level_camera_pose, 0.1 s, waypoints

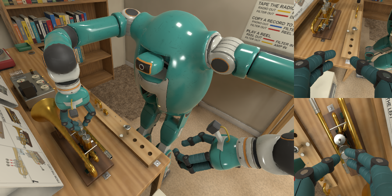R -199 413 355, -1 100 1, -90 0 -43, 9, tips 0 -13 145, 12 11 146, -12 14 147. L 123 380 249, -63 64 44, 56 -1 83, 28, tips 0 21 146, 12 -21 147, -12 -26 147. Base. Camera 1397, 4 63 77, 100 -6 0
R450603339499600501410500457009t500500500i500500500m500500500 L531595312437564544556499583028t500500500i500500500m500500500 B500500500

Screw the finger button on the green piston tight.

R456600343500600501410500457019t500494500i500508500m500506500 L531595313437564544556499583028m500499501
